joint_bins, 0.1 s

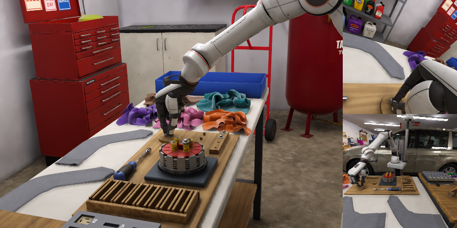R joints 2 39 84 -22 24 20, 818 -27 48, 2 4 -100, 97 -26 1, 0, tips 21 54 177, 23 78 179, 9 62 104, -14 57 92, -30 55 83. Torso joints 453. Base. Camera 11 933 506, 61 -74 -30, -78 -63 -4

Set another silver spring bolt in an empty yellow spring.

124 129 125 106 136 141 0 128 128 128 128 128 128 128 128 128 128 128 128 128 128 128 128 128 128 128
